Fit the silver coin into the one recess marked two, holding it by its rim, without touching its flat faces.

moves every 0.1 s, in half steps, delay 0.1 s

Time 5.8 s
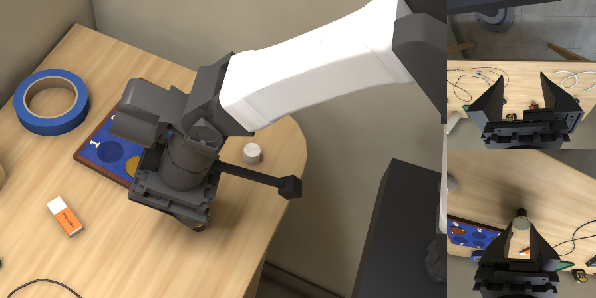C557 R497689348475597508476502403037 L471652206499600499465499406075

R425470585509522522500
R409480602510526525500
R400488611510528528500
R397494618511528531500
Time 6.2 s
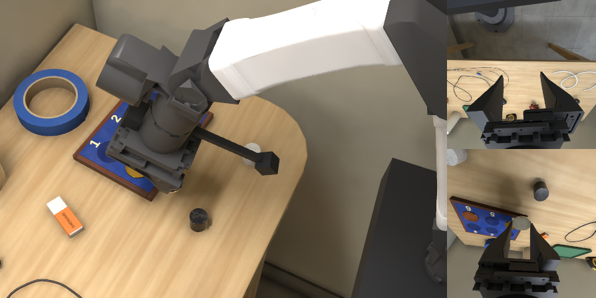C557 R486685361466593515465503406037 L471652206499600499465499406075

R396500620511528531500
R396506620510524528500
R405512611509518522500
R423516593
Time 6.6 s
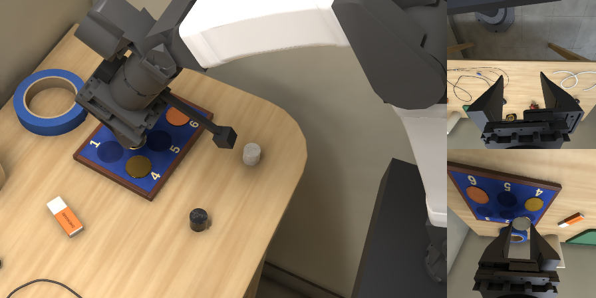C557 R471686379457587524454502411037 L471652206499600499465499406075

R455520560
R487524529
R507522508
R511516501
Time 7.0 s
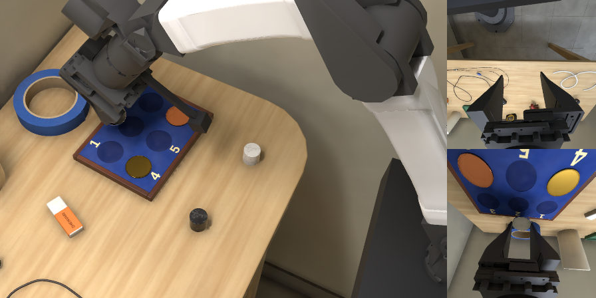C557 R467689386456586526451502413037 L471652206499600499465499406075

R505508498
hold
hold
hold
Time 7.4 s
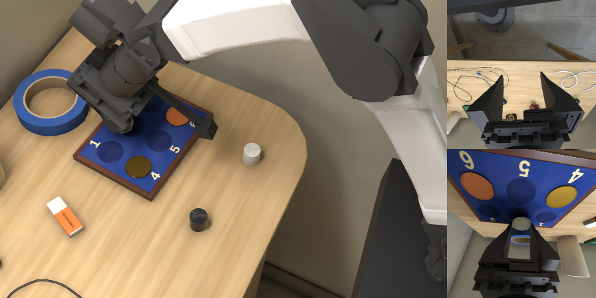C557 R469691386457586526451502413037 L471652206499600499465499406075

hold
hold
R497494505
R504496506501500503500
R507496508
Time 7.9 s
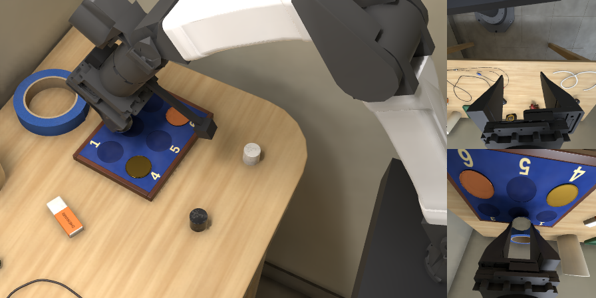C557 R469692386456586526451502413037 L471652206499600499465499406075

R507496508
hold
R498494504
hold
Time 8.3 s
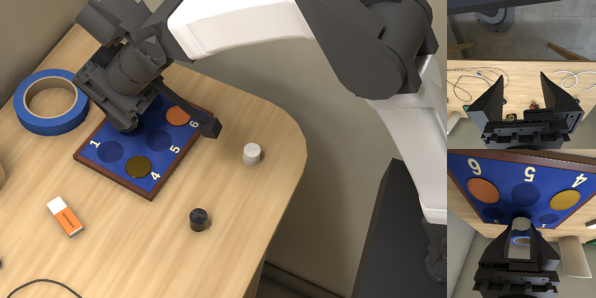C557 R471692387457586526450502413037 L471652206499600499465499406075

hold
R497496501
R501500498
R501500498
R498498499
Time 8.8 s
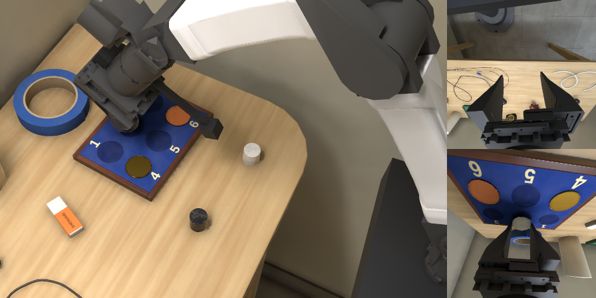C557 R472693386457586526450502413037 L471652206499600499465499406075

hold
hold
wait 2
R500496500
R504498497
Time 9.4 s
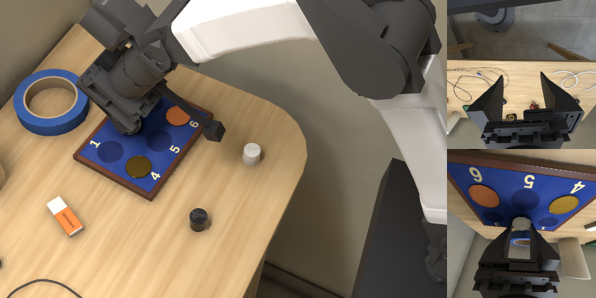C557 R472693386457586526450502413037 L471652206499600499465499406075

R506498496
R506498496
R504496497
hold
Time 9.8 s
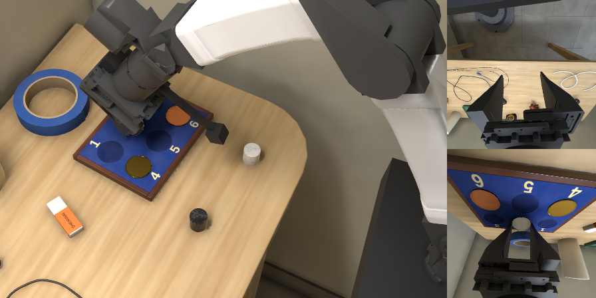C557 R473693385456586527450502413037 L471652206499600499465499406075

hold
hold
hold
R500500500500500500500
hold
hold
hold
R500500500
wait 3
R500500500500500500511
R502498501
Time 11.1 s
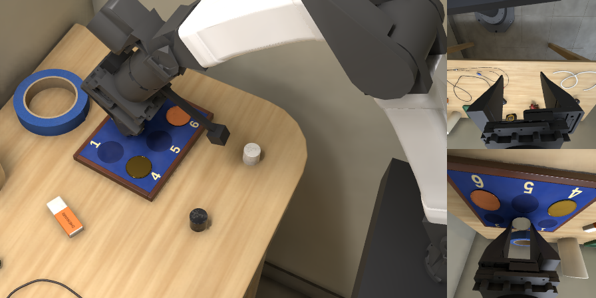C557 R473693385456585527450502413037 L471652206499600499465499406075

R503498499
hold
R503498499
hold
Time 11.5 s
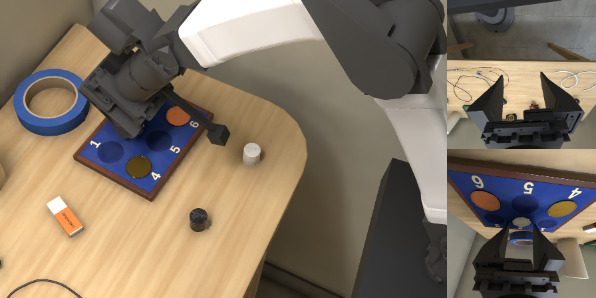C557 R474694385456586527450502413048 L471652206499600499465499406075

hold
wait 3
R503478499499498502527
R506458496
R515430492
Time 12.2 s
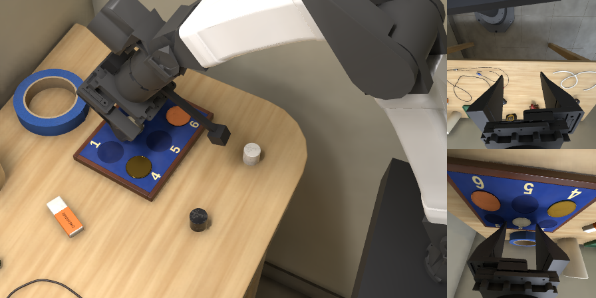C557 R474692385455585527450501413075 L471652206499600499465499406075

R525410486
R538402479
R550404472
R553422471
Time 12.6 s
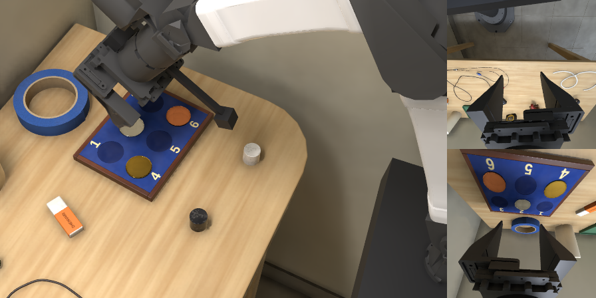C557 R476677384452583528450501413075 L471652206499600499465499406075

R550444472
R541470478
hold
hold
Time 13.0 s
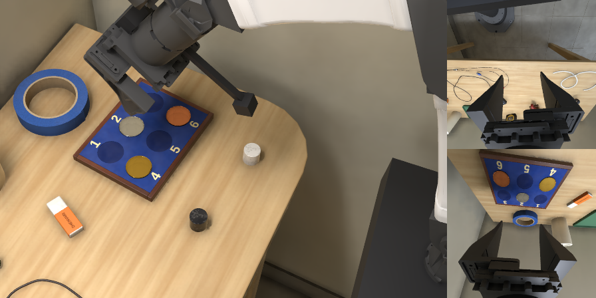C557 R481669381454584528450501413075 L471652206499600499465499406075

hold
hold
hold
hold
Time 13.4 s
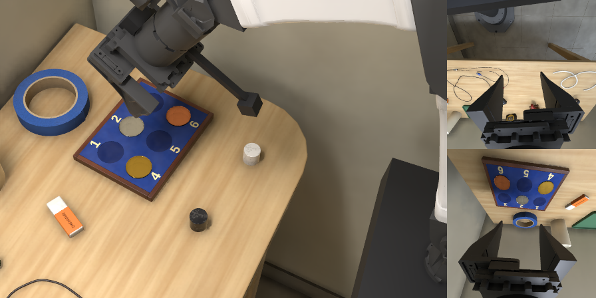C557 R482670381455585527450501413075 L471652206499600499465499406075

hold
hold
hold
hold
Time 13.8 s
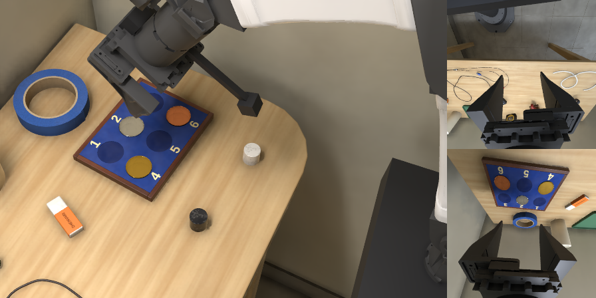C557 R482670381455585527450501413075 L471652206499600499465499406075

hold
hold
hold
hold
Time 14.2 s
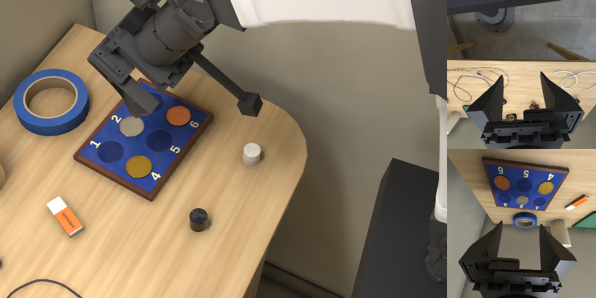C557 R482670381455585527450501413075 L471652206499600499465499406075

done
